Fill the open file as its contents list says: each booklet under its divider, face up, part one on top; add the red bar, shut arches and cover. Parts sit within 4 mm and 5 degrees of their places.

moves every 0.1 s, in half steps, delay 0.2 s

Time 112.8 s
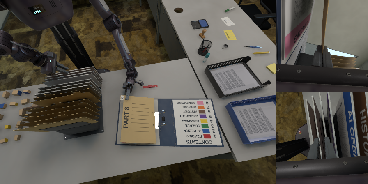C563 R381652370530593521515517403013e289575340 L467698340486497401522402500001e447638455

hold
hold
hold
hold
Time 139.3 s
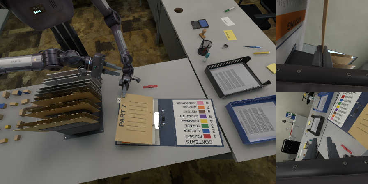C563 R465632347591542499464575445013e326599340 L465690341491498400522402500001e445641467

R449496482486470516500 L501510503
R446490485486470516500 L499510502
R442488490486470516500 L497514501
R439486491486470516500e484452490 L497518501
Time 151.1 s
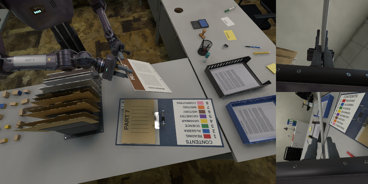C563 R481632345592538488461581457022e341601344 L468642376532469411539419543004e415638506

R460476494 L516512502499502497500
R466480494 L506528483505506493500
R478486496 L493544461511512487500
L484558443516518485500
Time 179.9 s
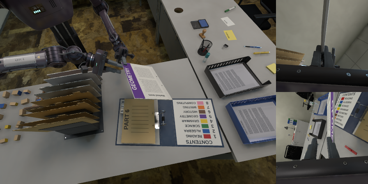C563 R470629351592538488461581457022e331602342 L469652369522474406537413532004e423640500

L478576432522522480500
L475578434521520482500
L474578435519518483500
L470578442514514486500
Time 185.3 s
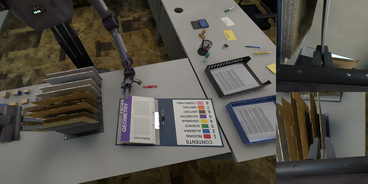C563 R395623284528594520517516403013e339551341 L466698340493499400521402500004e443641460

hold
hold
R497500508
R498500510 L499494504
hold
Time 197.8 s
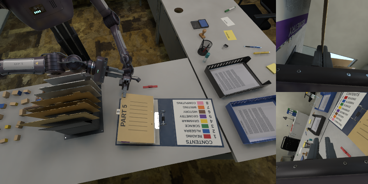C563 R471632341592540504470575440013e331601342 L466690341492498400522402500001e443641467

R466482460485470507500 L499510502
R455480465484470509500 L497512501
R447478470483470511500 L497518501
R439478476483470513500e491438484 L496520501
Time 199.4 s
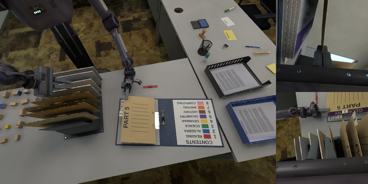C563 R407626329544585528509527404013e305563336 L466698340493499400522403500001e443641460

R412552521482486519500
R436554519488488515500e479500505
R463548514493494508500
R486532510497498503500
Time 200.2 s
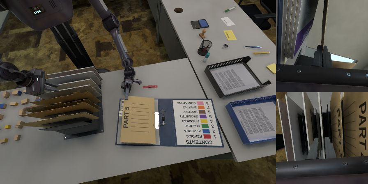C563 R386641334528594520517516403013e295563339 L466698340493499400522403500001e443641460

hold
hold
R501500503 L501496504
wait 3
R499514504 L499496502500500500540
R497528508 L499496502500500500540
R498538510 L499498502498500499540
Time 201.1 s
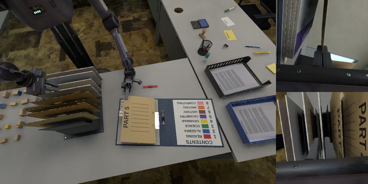C563 R386641334528594520517516403013e295564338 L466698341493499400522403500001e443641460

R498540510 L499498502498500499540
R497538508 L497498501500500500540
R497530508 L499498502500500500540
R498516506 L499498504500500500540
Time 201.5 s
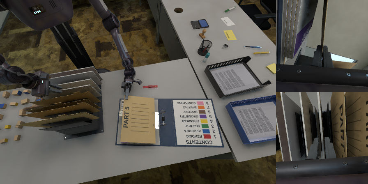C563 R386650335528594520517516403013e296568338 L466698340493498400522403500016e443641460

R501504504 L499496502498500499527
hold
R499498502500500500487
hold
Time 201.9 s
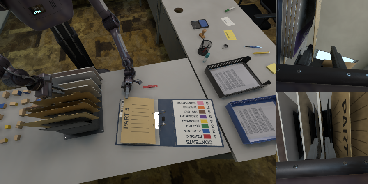C563 R386653336528594520517516403013e296569338 L466698341493498400522402500058e443641460

hold
hold
hold
hold
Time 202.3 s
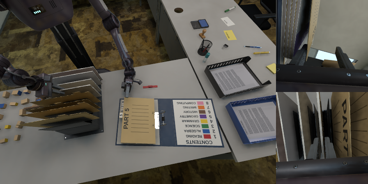C563 R386653336528594520517516403004e296569338 L466698340493498400522402500065e443641460

R499496502 L496498505
R500476500 L483498511500506500500
R503450497501500498500 L470498519500514500500
R515424499501502492500 L459498526500518500500
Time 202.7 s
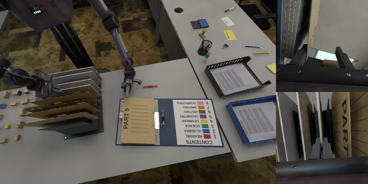C563 R386653336528594520517516403004e296568338 L466698341492498400522402500065e443641461

R527410501501502485500e492474505 L456496533500520500500
R544412501504504476500e492480505 L470482547
R559424502505504468500 L487468559497504501461
R563430502506506466500 L498448565492494505500
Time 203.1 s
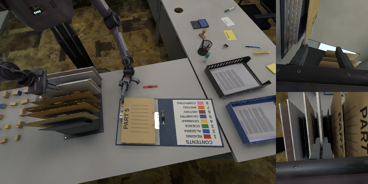C563 R390636335536591521517516403004e293564339 L458697346479498402522402497065e445640469

R565428502507506464500 L506430566488484510500
R566418500506506466500 L509420565484478514500e444504590
R565410496505506468500 L509414563482474515500e433502580
R569412493507510469500 L512412562482474515500e431494573
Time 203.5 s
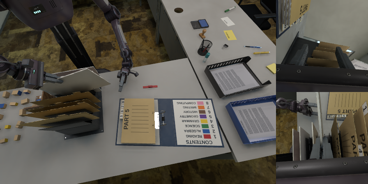C563 R405621335559578523517516403004e291565340 L457685360487492401527404504064e439640489

R574422490511514470500 L514414562482474515500
R580444484513518475500 L512414562482474515500
R585466482516522478500 L512416562482474515500
R583496481519526483500 L512418562482474515500
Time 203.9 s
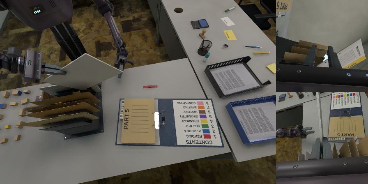C563 R421603333576561522512520403004e296567338 L460666374507479402535409522026e423638505

R579522482520528486500e551530489 L511424559482476515500e455488520
R576540485521528488500 L506440547487482512500e443484522
R572552490524528494500 L503458533491488507500
R567558497524526494500 L502478518495492502500
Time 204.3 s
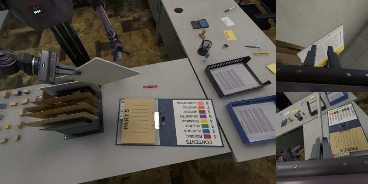C563 R441605328587548512494535407004e306573335 L462648387528469409539417540026e409633514

R566560500524526494500
R562558510525526496500
R561554520525526496500
R557552529525524494500
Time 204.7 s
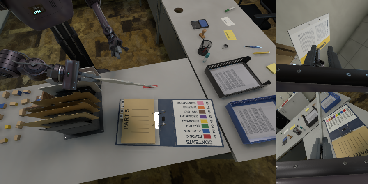C563 R456618328590544503478552418004e319584336 L462646389532468411538418543026e406632514

R554550539525524494500e551546516
R550544550527524495500e553544519
R547538559528522493500e549546522
R543530569526520492500e546546525 L499498502
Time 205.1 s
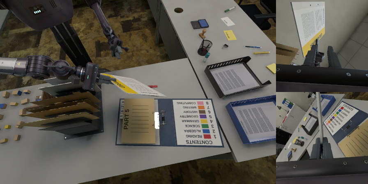C563 R469629336591541494466568435004e330594339 L462646389532468411538418543026e406632514

R539520574524518494500e543542528
R528510563519514494500e534534525
R515502546515508495500e522522516
R504498525
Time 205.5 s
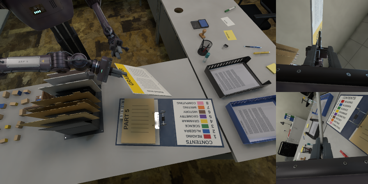C563 R477634349591539489461579452004e339603345 L463646389532468411538418543026e406632514

R499496508501500496500
hold
hold
hold
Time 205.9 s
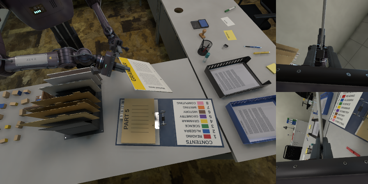C563 R479634353592538488461582457004e340604346 L463646389532468411538418543026e406632514

hold
R495496502 L496500501
hold
hold
hold
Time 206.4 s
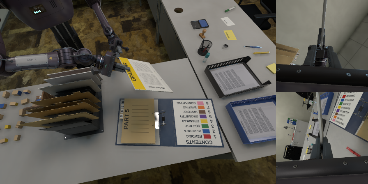C563 R479634353592538488461581457004e340604345 L463646389532468411538418543026e406632514

L504492484
L510484467
L511480457
L512482455
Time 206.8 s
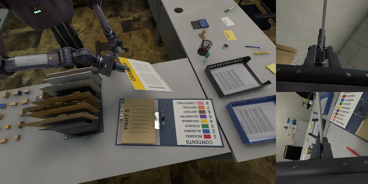C563 R479634353592538488461581457004e340604345 L464644386532468411538418543026e407634512

R496496501 L510482459
L507484469
L502492484
L499496496
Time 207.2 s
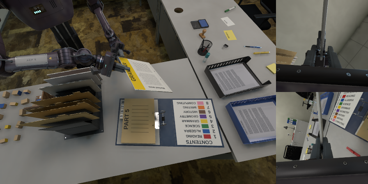C563 R479634353592538488461581457004e339604345 L467641376531467411538418543026e410638505

hold
L497498501500500500474
hold
hold
hold
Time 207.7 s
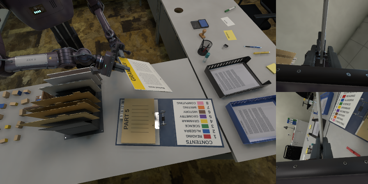C563 R479634353592538488461581457004e339604345 L467641376532468411539418543022e411639505

hold
hold
R497498501500502500518
hold
hold
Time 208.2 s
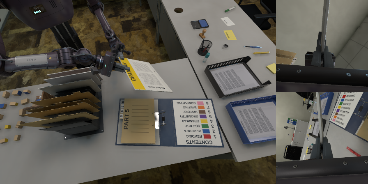C563 R479634353592538488461581457004e339604345 L467641376532468411539419543004e411639505

hold
hold
hold
R493498502 L497496501
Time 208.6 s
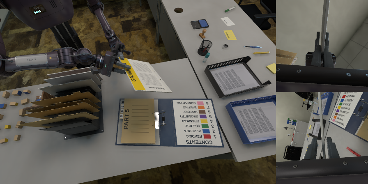C563 R479634353592538488461581457022e340604346 L467641376532469411539418542004e411639505

R485492499 L503500503
R476486496 L509504503
R466480494 L516506504
R460476494 L516510502
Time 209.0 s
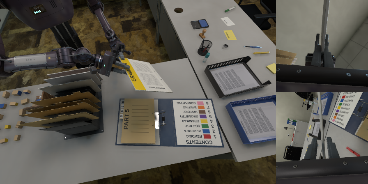C563 R476633352592538488461581457022e337604345 L469642376532469411539418543004e411639505

R466480494 L506526483505506493500
R477488498 L491544461512514490500
R490494498e493492495 L484560443516518485500
L481572434519520481500
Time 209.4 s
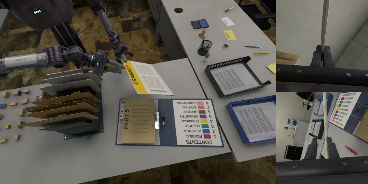C563 R470629351592538488461581457022e331603343 L470650371524473407538414534004e417640502

L480576431522522480500
L479576433522522480500
L477576434519520481500
L474578437519518483500
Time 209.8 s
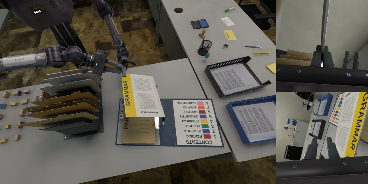C563 R470629351592538488461581457022e331602342 L466668355505487401530406514004e432642491

L468578442516516486500
L467574450510510489500
L471558464505506493500
L478538479
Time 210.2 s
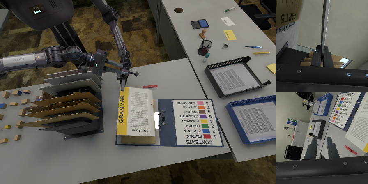C563 R470629351592538488461581457022e331602342 L460685343494498400523403500004e440642476

L486516491
hold
R497498503 L497496501
hold
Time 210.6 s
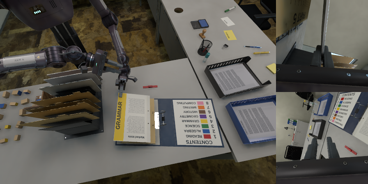C563 R470629351592538488461581457022e331602342 L458689341493499400522403500004e439643470

hold
hold
R496498499
L500494500
hold
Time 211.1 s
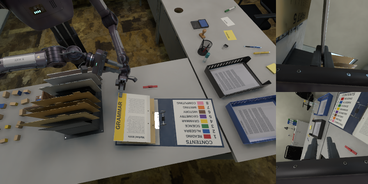C563 R470629351592538488461581457022e331602342 L458689341493499400522403500004e439643470

R497500501
hold
hold
R490496488496492501491 L510498502
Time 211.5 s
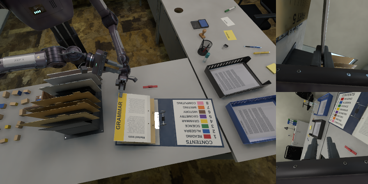C563 R470629351592538488461581457022e331602342 L458688340493499400522403500004e439643470

R482496472490484503500 L523498502
R474496459487476506500 L528498499
R469494455484472509500 L525500501499500497500
R464492453481470510500e481454482 L521502501
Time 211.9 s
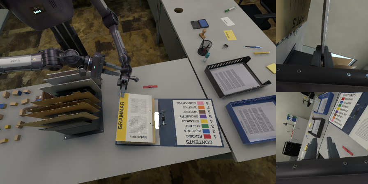C563 R466629344592540497465577446014e327599340 L463689340493499400522403500004e441642468

R461488456481468510500e485450484 L512506502
R457486461481468512500 L503510503
R453486466480470514500 L497510501
R448484466482472515500 L497516501
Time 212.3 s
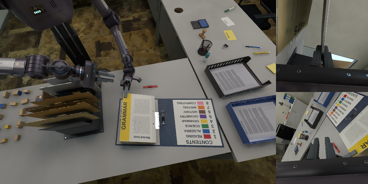C563 R459627336588547510473566430013e323589337 L466691340493499400522402499004e443641466

R445484470481472517500 L497520501
R439484469481472519500 L499522502
R434484470481472519500e496440494 L499520502
R429484472482472519500 L497512501
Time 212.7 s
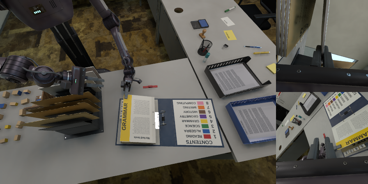C563 R446624327576561521483550415013e320578335 L466697340493499400522402499004e443641462

R423486472482472521500
R417488472482474521500
R411488470482474521500 L499496504
R405492470481474523500
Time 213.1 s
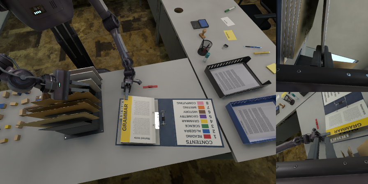C563 R429621320561575526495536407013e317566335 L466698340493499400522402499004e443642461

R401496468481476523500e497444509
R396504469482476526500
R394512470482476526500
R401528475483478524500
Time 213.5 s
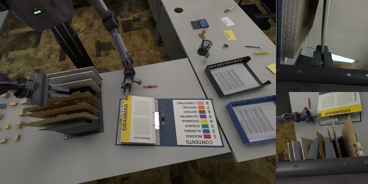C563 R410621313545586525506525403013e313555337 L466698340493499400522402499004e443641460

R410544478484482520500
R439550491491488514500
R470544502495494507500
R490528505
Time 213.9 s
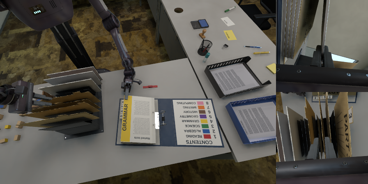C563 R391630308529593521517516403013e309553338 L466698340493499400522402499004e443641460

hold
hold
hold
hold
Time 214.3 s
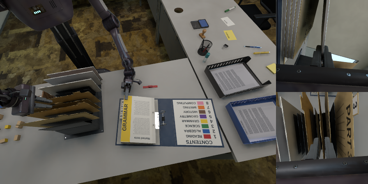C563 R390632309528594520517516403013e309554337 L466698340493499400522402499004e443641460

hold
L499496504
R501498504
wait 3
R498514506 L499496504496500499540
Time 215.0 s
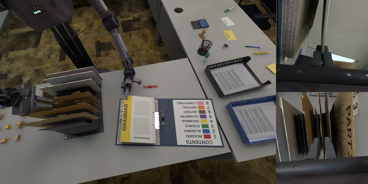C563 R391632309528594520517516403013e309554337 L466698340493499400522402499004e443641460

R498530510 L499496504496500499540
R496538511 L499496502498500499540
R497538509 L499496502498500499540
R497536508 L499496502498500499540
